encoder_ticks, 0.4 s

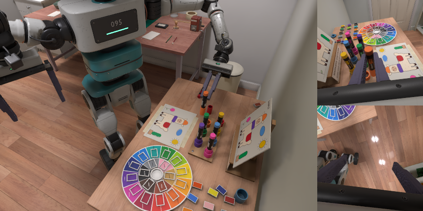R joints -2 114 22 115 -60 96 -149, 336 -381 337, 0 0 -100, 0 -100 0, 128. L joints 87 76 -110 105 -30 32 -82, 491 212 169, 37 -78 -50, -90 -43 0, 19. Torso joints 377. Base. Camera 912 -332 759, -59 41 -70, 59 81 -2
2026,3347,2294,3353,1367,3141,358,128,3043,2910,801,3238,1708,2415,1113,19,377,0,0,2048

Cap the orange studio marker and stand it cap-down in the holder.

2027,3346,2293,3353,1366,3141,358,128,3008,2843,823,3146,1749,2417,1083,0,377,0,0,2048
